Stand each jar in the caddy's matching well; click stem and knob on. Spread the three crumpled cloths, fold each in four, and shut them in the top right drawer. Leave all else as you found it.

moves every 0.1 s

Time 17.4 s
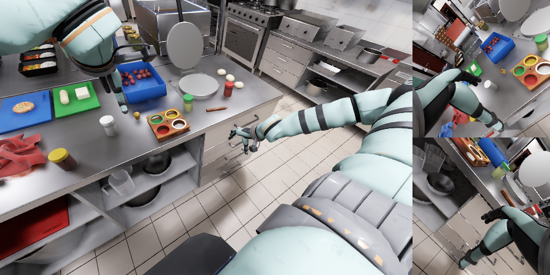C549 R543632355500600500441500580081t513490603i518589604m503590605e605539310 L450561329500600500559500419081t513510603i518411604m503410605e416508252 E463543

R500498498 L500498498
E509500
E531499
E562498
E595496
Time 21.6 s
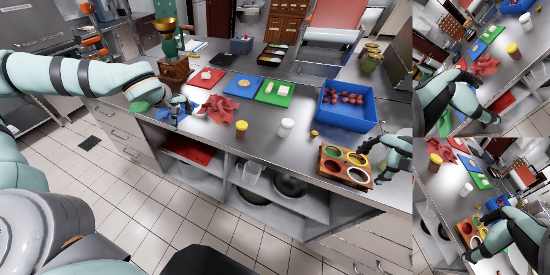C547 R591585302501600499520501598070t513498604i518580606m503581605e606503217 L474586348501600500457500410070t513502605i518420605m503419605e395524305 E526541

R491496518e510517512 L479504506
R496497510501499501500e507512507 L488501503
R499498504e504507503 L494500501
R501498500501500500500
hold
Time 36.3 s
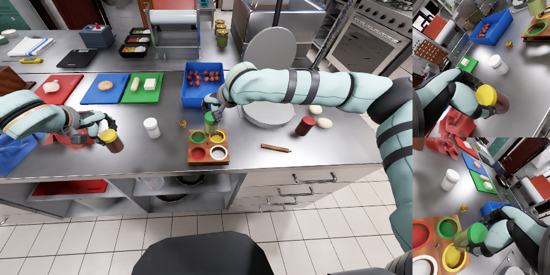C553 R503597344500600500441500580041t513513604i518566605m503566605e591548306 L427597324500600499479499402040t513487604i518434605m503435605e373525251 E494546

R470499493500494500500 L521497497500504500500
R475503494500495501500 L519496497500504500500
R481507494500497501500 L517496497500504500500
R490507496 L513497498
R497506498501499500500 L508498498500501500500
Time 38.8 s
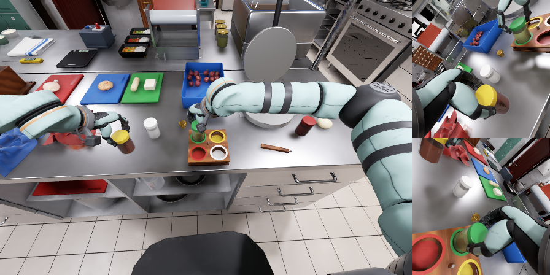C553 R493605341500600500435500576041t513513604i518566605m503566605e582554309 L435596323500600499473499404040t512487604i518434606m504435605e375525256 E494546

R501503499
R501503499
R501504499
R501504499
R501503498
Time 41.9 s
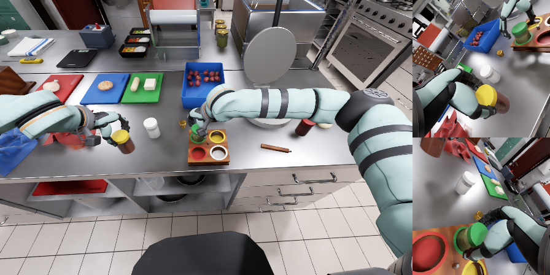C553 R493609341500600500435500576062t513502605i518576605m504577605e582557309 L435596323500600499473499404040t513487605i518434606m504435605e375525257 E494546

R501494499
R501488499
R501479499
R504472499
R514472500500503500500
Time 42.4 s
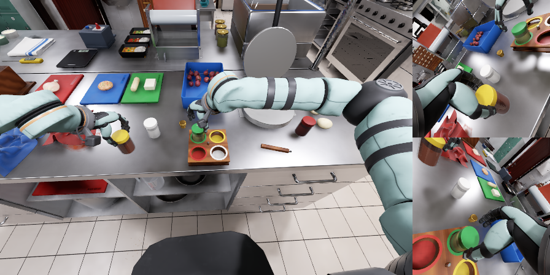C553 R494601341500600500435500576062t513502605i518576605m504577605e583552309 L435596323500600499473499404040t513487605i518434606m504435605e375525256 E494546

R526476501499505500500m499500500
R536485502500507500500 L505496499
R541494503500508500500 L509495500500501500500t504472493i498518496
R542498503500508500500 L515492502500503500500
R542498503500508500500 L521490503501504500500
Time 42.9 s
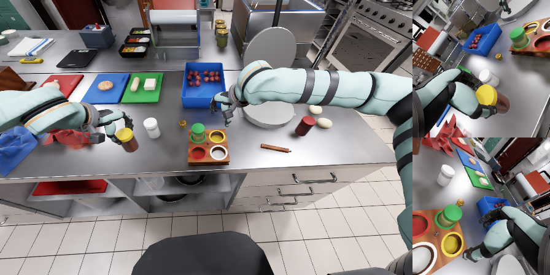C553 R514595343499600500447499585062t513502605i518576605m503577605e597546303 L440594324500600499470499405040t515488605i517434605m503435605e376525259 E494546

R542499503499508500500 L526489504501505500500
R542498503499508500500 L529488505500505500500
R542498503500508500500 L530488505500505500500t500472492
R541498503500509499500 L530489505501505500500
R541498503500509499500 L531490506501505500500
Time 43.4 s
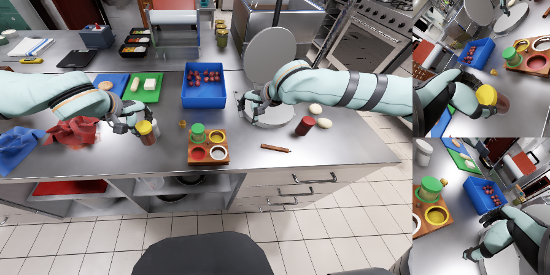C553 R537594345499600500461500592062t513502605i518576605m503577605e611543291 L455589327499600500461500408040t515488605i517434605m503435605e383523269 E494546

R541498504500508500500 L531491506501505500500
R541498503500508500500 L531493506500505499500
R541498503500508499500 L530494507500504499500
R541498503500508499500 L530495507501504500500e524496520
R541498503500509500500 L530496507501504500500
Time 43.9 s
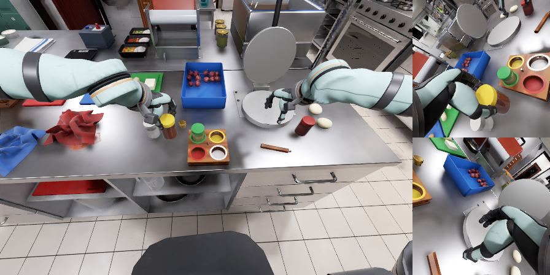C553 R558594347499600500474500597062t513502605i518576605m503577605e621539278 L471587331500600500454500411040t514487604i517434605m503435605e395521281 E494546

R541498503500509500500 L531497507500503500500t499472493i500518496
R540499503500508499500 L531497507500503499500
R540501504500507499500 L530497507501504499500
R540504505500507500500 L529497507501504500500
R538508506500507500500 L530497506500503500500
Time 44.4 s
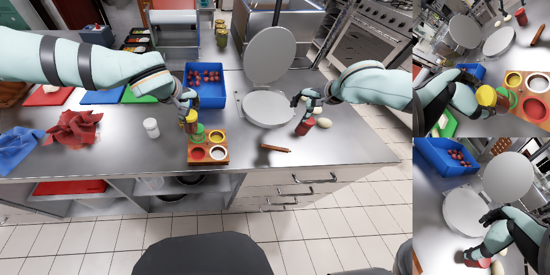C553 R583596350499600499490500600062t513502605i518576605m503577605e626536267 L490586336499600500448500415040t512488604i518434605m503435605e409521290 E494546

R537511506500506499500 L530497506500503499500
R532512506500505499500 L530497507501504499500
R526510506501505500500 L529497507501504500500
R518507504 L529500507501503500500
R511504501500502499500 L527505506500503499500
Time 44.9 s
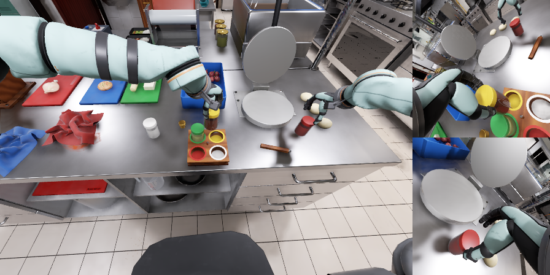C553 R597602354499600500498500600062t513502605i518576605m503577605e627537265 L505586340499600500443500418040t512488604i518435605m503435605e423523296 E494546

R505501500 L519515504
L510523502501501500500t503472492
L504525500501501500500
L500522499
L499515499
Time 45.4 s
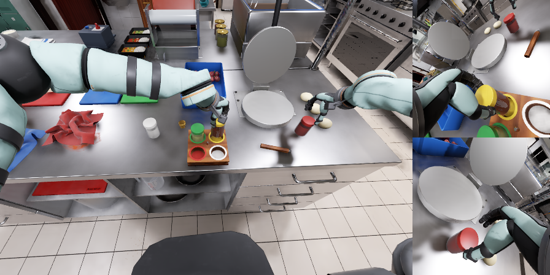C553 R598603354500600499499501600062t513502605i518576605m503577605e627538265 L511599342500600500441500419040t512488604i518434605m503435605e430531300 E494546

L499508498
R499498498 L499503498
hold
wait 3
L498498499
R497497499 L497498498
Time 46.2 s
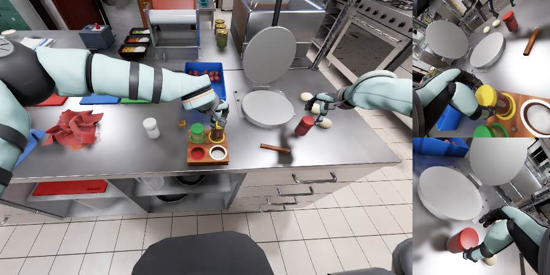C553 R598603354500600499499501600062t513502605i518576605m503577605e627538265 L511601342500600500441500419040t512488604i518434605m503435605e430532300 E494546

L497498498
hold
hold
hold
R499500498501500500500 L500499498
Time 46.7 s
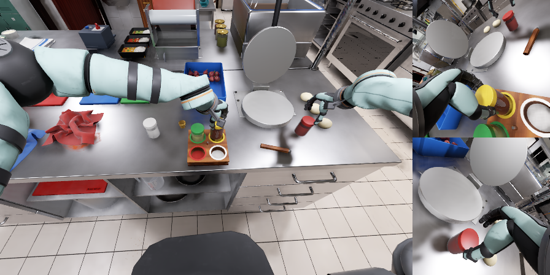C553 R597603354500600500499500600062t513502605i518576605m503577605e627538265 L510601342500600500441500419040t512488604i518434605m503435605e430532300 E494546

R499502498 L501501498
R499503499 L500502498
R500504499 L499502499
R500504499 L499503499
R499504499 L499503499
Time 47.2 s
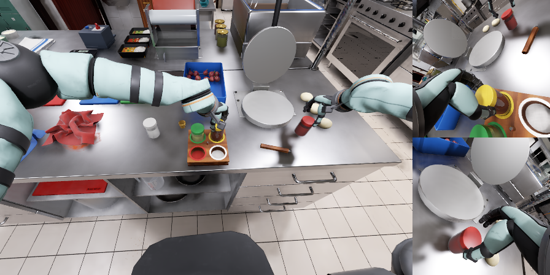C553 R598605354500600500499500600062t513502605i518576605m503577605e627539266 L511603341500600500441500419040t512488604i518434605m503435605e430534300 E494546

R499504499e498499504 L499503499
R499503499e498500505 L499503498
R499503499 L499504498t503472493
R499504498 L499504498
R499504498 L500504499
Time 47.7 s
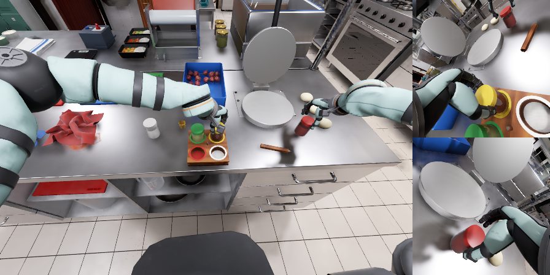C553 R598609354500600500499500600062t513502605i518576605m503577605e626539267 L511607342500600500441500419040t513488604i518434605m503435605e430536301 E494546

R499503499 L500503499
R499503499 L499502499
R499503499 L499502499
L499502498
R499499498 L499501498
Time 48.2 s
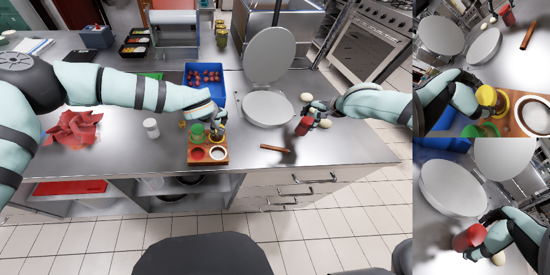C553 R598611354500600500499500600062t513502605i518576605m503577605e626540267 L511609341500600500441500419040t513488604i518434605m503435605e431537301 E494546

L498501499
L499503499
L499498499
hold
hold
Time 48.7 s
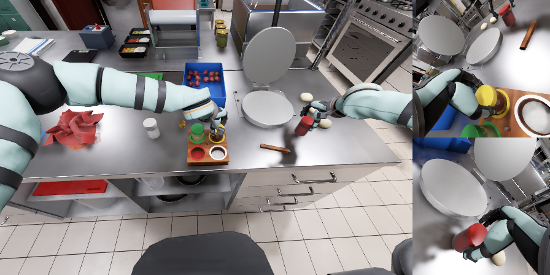C553 R598611354500600500499500600062t513502605i518576605m503577605e626540267 L511609342500600500441500419040t513488604i518435605m503436605e431537301 E494546

hold
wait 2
Rt500501500i500499500m500498500 Lt502475494i499515497m500508498
Rt500505500i500496500m500495500 L499499499t501489499i500506499m500504499
Lt500501500i500499500m500499500
Rt500505500i500496500m500495500 Lt500501500i500499500
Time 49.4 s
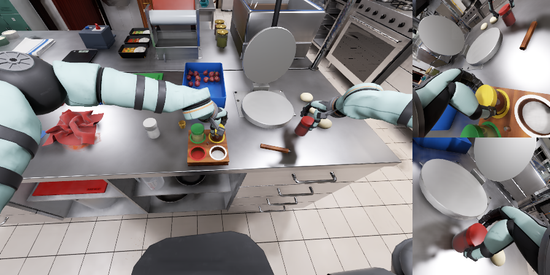C552 R598611354500600500499500600056t513505605i518573605m503573605e626540267 L511609342500600500441500419042t513489604i518434605m503435605e431537301 E494546

Rt500504500i500496500m500495500 Lt500501500i500498500m500498500
Rt500504500i500495500m500495500 Lt500501500i500498500m500498500
Rt500504500i500496500m500495500 Lt500504500i500496500m500495500
Rt500504500i500495500m500495500 Lt500510499i500491500m500490500
Rt500504500i500495500m500495500 Lt500508500
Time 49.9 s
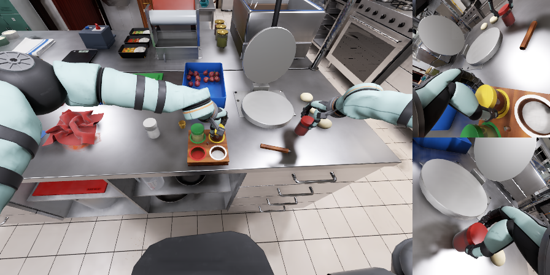C553 R598611354500600500499500600045t513510605i518568606m503567605e626540267 L511609342500600500441500419053t513494604i518428605m503429605e431537301 E494546

Rt500499500i500495500m501500500 Lt500504500i500495500
Rt500508499i500496499m500498499
Rt501520497i499490498m500494498
Rt502530493i499484496m500491497
hold
Rt502528493i499482496m501489497
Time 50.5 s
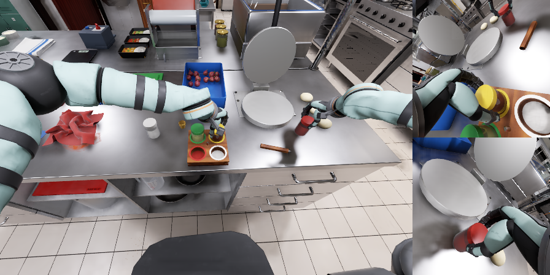C553 R598611354500600500499500600041t513512604i518565605m503565605e626540267 L511609342500600500441500419062t513498604i518423605m503423605e431537301 E494546

hold
Rt501522495i500486497m501491498
Rt501520496i500487498
hold
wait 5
R499494499 L499494498
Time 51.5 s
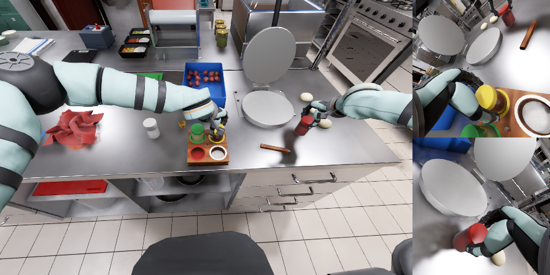C553 R598611354500600500499500600041t513512604i518565605m503566605e626540267 L511609342500600500441500419062t513498604i518423605m503423605e431537301 E494546

R499489499 L499489498
R499480498 L499481499
R497473497 L496475499500499500500
R489470495500498500500t501521496 L485476500500497500500
R481473491500496500500t501524495i499485497m500490498 L473481501500495500500
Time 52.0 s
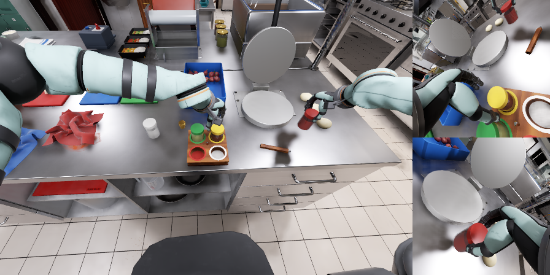C553 R595600353500600500497500600041t513512604i518565605m503565605e626536265 L506599342500600500444500417062t513498604i518423605m503423605e427531300 E494546

R472483488500494500500t501527494i499483497m500489498 L465489502500493500500
R466492485500492500500t502528493i499482496 L462494503500492500500
R464497484500492500500 L462497504500492500500
R465499484500492500500 L462497504500492500500
R465498484500492500500 L462497503499492500500
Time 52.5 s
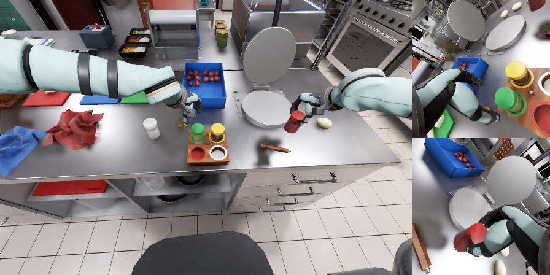C553 R579597346500600501484500599041t513512604i518565605m503565606e627535265 L489596344500600501455501411062t513498604i518423605m503423605e413527294 E494546

R465498484500492500500 L462497502499492500500
R464498484500492500500 L462497503500491500500
R464498484499492500500 L462497503500492500500
R465498484499491500500 L462498503500492500500
R465498484500491500500 L462501503500492500500
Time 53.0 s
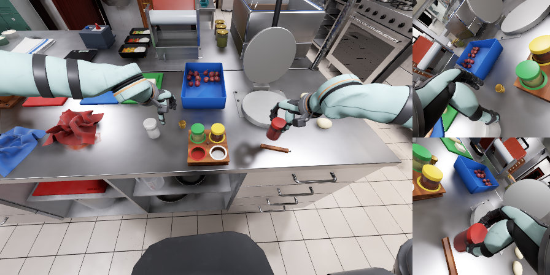C553 R560597338501600500469500595041t513512604i518565605m503565606e625538271 L468596347501600500469500405062t513498604i518423605m503423605e400526287 E494546

R465498484500492501500e493505517 L463505504500492501500
R464498484500492501500e491505518 L465509505500492501500
R464498485500492500500e487507522 L469511504500493500500
R464498486500492500500 L474513503500495500500
R464498488500493500500 L483509502500497500500
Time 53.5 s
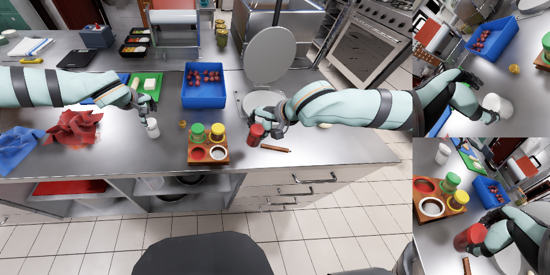C553 R539597330500600500454500589041t513512604i518565605m503565606e619541281 L450602349500600500483500402062t513498604i518423605m503423605e393529282 E494546

R464498489500493500500 L490505501500498500500
R464498489500493500500
R463498491500493501500 L499499499
R462499492500493501500
R463499493500493500500
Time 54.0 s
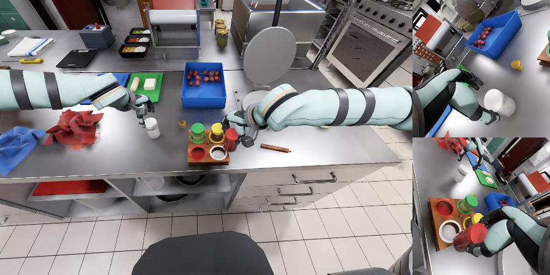C553 R519597325500600500442500582041t513512604i519565605m503565606e607546295 L448603350500600499484500401062t513498604i518423605m503423605e392530282 E494546

R463498495500493500500
R463498496500493500500
R463498496500494501500
R463499495500494501500
R468502496500495500500
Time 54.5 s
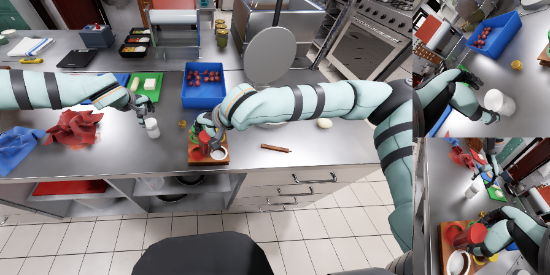C553 R500597323500600500434501575041t513512604i519565605m503565606e590549306 L448603350500600499484500401062t513498604i518423605m503423605e392530281 E494546

R476506497501496500500
R487507498
R496507498500499501500
hold
hold
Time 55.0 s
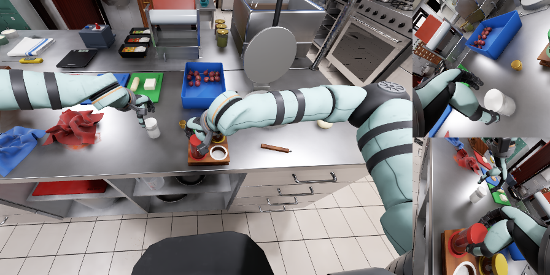C553 R493601323500600500431500572041t513512604i519565605m503565606e584553308 L448603350500600500484500401062t513498604i518423605m503423605e392530281 E494546

R501498499
hold
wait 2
R502498499
L502499499
hold
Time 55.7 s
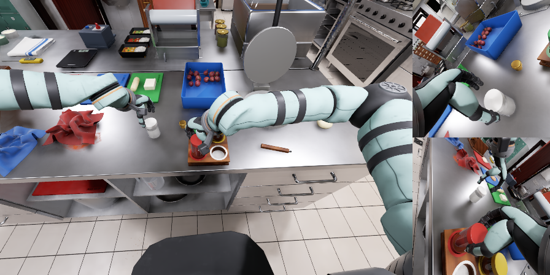C553 R494601323500600500431500572041t513512604i519565605m503565606e585553308 L448603350500600499484500401062t513498604i518423605m503423605e392530282 E494546

L501498499
hold
hold
R500499499 L500499499
R500501500 L500501499501500501500
R500502500 L501503499
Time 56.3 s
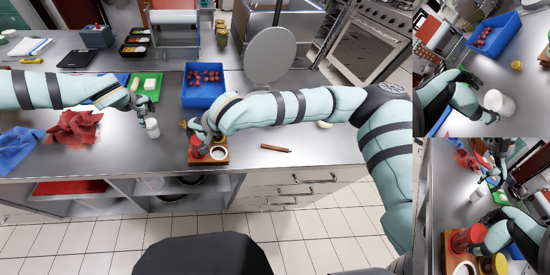C553 R493602323500600500431500572041t513512604i519565605m503565606e584554308 L448603350500600500484500401062t513498604i518423605m503423605e392531282 E494546

R500502499 L501504498
R501503499 L500504499
R501503499 L500504499
R500504499 L501503499
R500504499 L501503499
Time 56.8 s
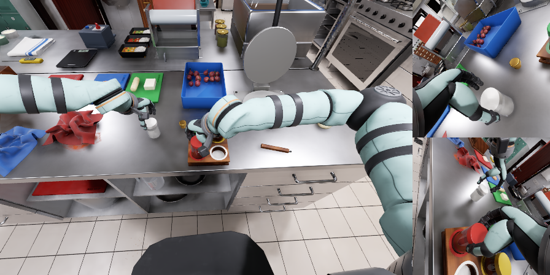C553 R493605323500600500431500572041t513512604i519565605m503565606e584555308 L448606350500600500484500401062t513498604i518423605m503423605e392532283 E494546

R501504499 L500504499
R501504498 L500504498
R500503498 L501504498
R500503499 L501504499
R500503499 L500503499
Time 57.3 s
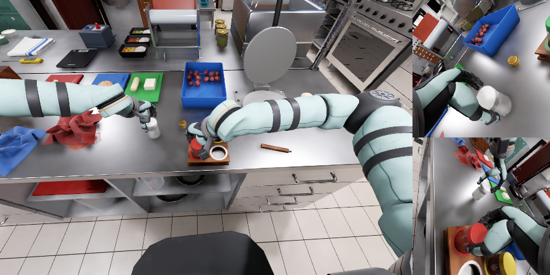C553 R493608323500600500431500572041t513512604i519565605m503565606e584558308 L449609350500600500484500401062t513498604i518423605m503423605e393534283 E494546

R500502499 L500503499
R501501499 L500502499
R501501499
R500502499
R500503499
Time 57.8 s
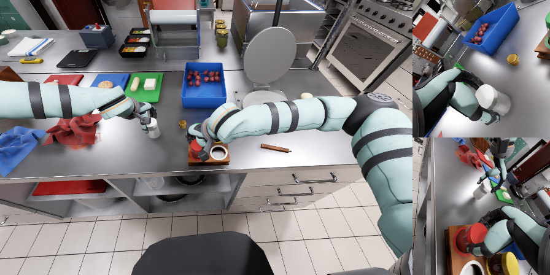C553 R493609323500600500431500572041t513512604i519565605m503565606e584559308 L448611350500600500484500401062t513498604i518423605m503423605e393535283 E494546

R501498499
hold
hold
hold
hold
Rt503528493i498483496m501489497
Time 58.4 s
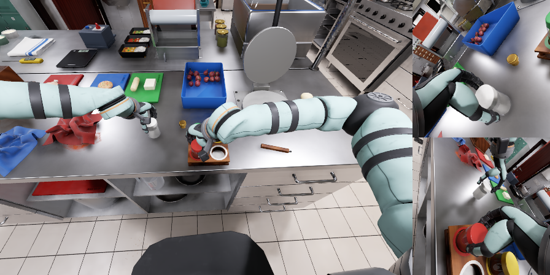C553 R493609323500600500431500572041t513512604i519564605m503565605e584559308 L448611350500600500484500401062t513498604i518423605m503423605e393535283 E494546

Rt502520496i498488498m501492498 Lt499496500i500503500m500503500
Rt500506500i500496500m500498500 Lt499494500i500505500m500505500
Rt499500500i501500500m500501500 Li500505500m500505500
Rt499499500i501501500m500502500 Lt500495500i500505500m500505500
Rt500499500i500502500m500502500 Lt500495500i500505500m500505500
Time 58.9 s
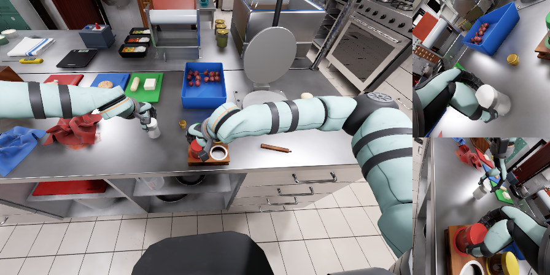C553 R493609323500600500431500572045t514509605i519566606m503567606e584559308 L448611350500600500484500401051t512493604i518429605m503429605e393535283 E494546

Rt500498500i500502500m500502500 Lt500495500i500505500m500505500
Rt500495500i500506500m500506500 Lt500495500i500505500m500505500
Rt499491500i500510500m500509500 Lt500501500i500502500m500505500
Rt499494500i499508500 Li500499500m500505500
Lt501494500i500504500m500501500
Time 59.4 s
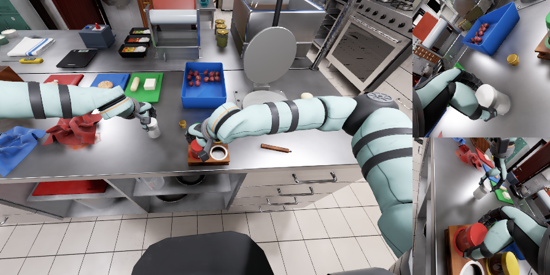C553 R493609323500600500431500572061t513502605i518576606m503575606e584559308 L448611350500600500484500401045t512491604i518433605m503435605e393535283 E494546

Lt501482498i500511499m500503499
Lt502472494i500517497m501506498
Lt502472493i499517496m501508497
Lt502472493i499520496m501510498
hold
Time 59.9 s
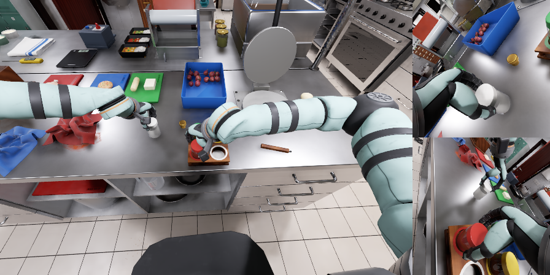C553 R493609323500600500431500572063t513501605i518576606m503576606e584559308 L448611350500600500484500401040t513487604i518434605m504435605e393535283 E494546

Lm500510498
hold
hold
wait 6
R500495499 L500495499
R500489499 L500491499
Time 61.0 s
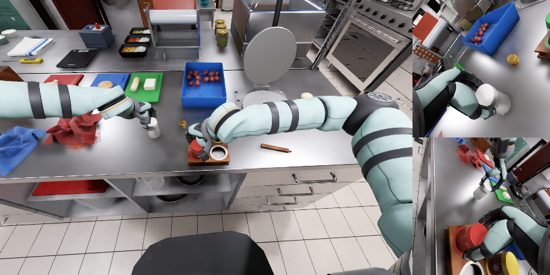C553 R493609323500600500431500572063t513501605i518576606m503576606e584558308 L448611350500600500484500401040t512488605i518434606m503436605e392535283 E494546

R501480499 L501483499
R504473499500501500500 L501477498
R515474499500504501500 L503471497500501500500
R527480500499508502500 L506469495
R536489502499511502500 L512470491500503500500
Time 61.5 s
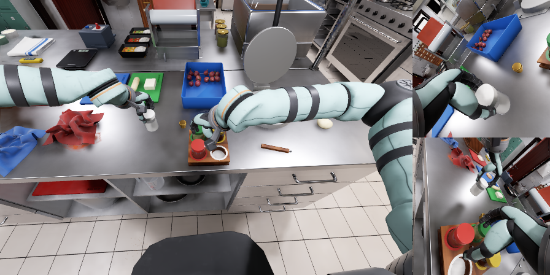C553 R500597324498600500436499576063t513501605i518577606m503576606e591550306 L450598349500600500483500401040t512488605i518434606m503436605e392528281 E494546

R540495503499512502500 L517475488500505500500
R541498502498512502500 L521481485500507500500
R541499502498512502500 L524486483500508500500
R541498502499512503500 L525490482500508500500
R541498502499512503500 L526491482500508500500
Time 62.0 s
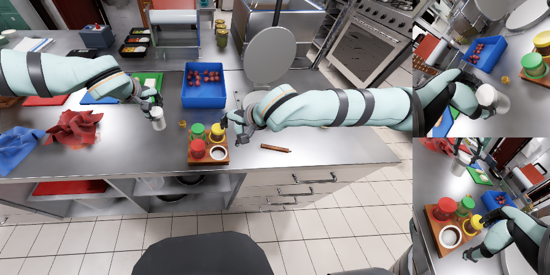C553 R519596325494600498453499588063t513501605i518577606m503576606e609546293 L459590342500600501472500404040t512488605i518434606m503436605e394522280 E494546

R541499502498513502500 L527492483499508500500
R540500503498513502500 L527493484499507499500
R540502503499513503500 L528494485500507499500
R540504502499513504500 L528494487500507500500
R539507502499514504500 L529495487500506500500
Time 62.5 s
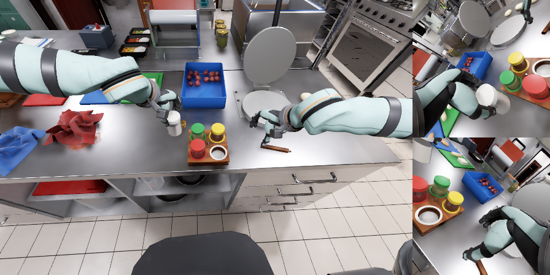C553 R544597327486599498478499598063t513501605i518577606m503576606e623541276 L476587334500600500458500409040t512488605i518434606m503436605e400520285 E494546

R538509503499514505500 L529497488500506500500
R536512503500514506500 L529498490500506499500
R534514502500514506500 L529498491500506499500
R532515502500514506500 L530498491500506500500t503472492
R530515502500513506500 L530498491500505500500
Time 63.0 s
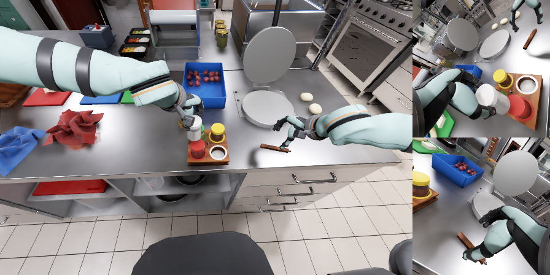C553 R563605329474597502505499600063t513501605i518577606m503576606e628537262 L492586329500600500448500415040t512488605i518434606m503436605e411520291 E494546

R527515502500512506500 L529498492500505499500
R523513501501511505500 L529498492500506499500
R516508501501508503500 L529501491500505500500
R509503500500504502500 L527505491501505500500
R504501499500502501500 L518514494
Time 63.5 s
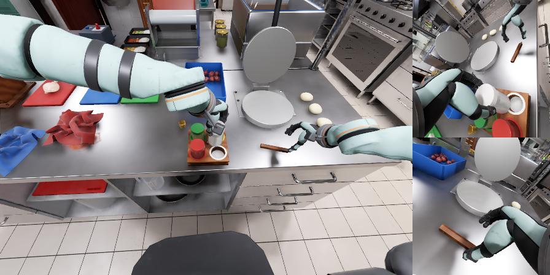C553 R574611331467594507521500598063t513501605i518577606m503576606e629536257 L509588325500600500440500420040t513488604i518434606m503436605e424521296 E494546

R500499499 L509523496500502499500
L503525498
L499522499
L499515498
L499508498
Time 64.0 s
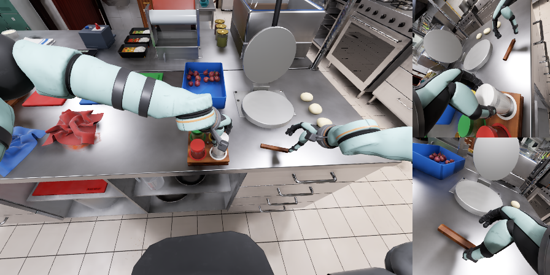C553 R574612331467594508522500598063t513501605i518577606m503576606e630536257 L512600324500600500438500421040t513488604i518434606m503436605e427529299 E494546

L499503498
hold
L499498499
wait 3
R498498499 L498498499
hold
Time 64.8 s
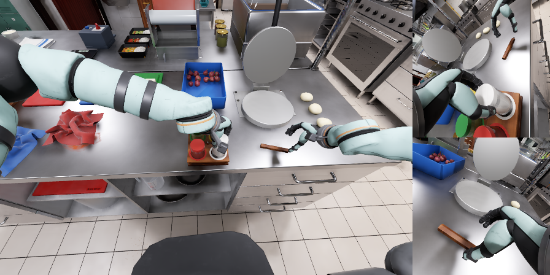C553 R574612331467594508522500598063t513501605i518577606m503576606e629537257 L511601324500600500438500421040t513488604i518434606m503436605e427530299 E494546

hold
hold
L498499498
L497500497
L498501498
L499502499
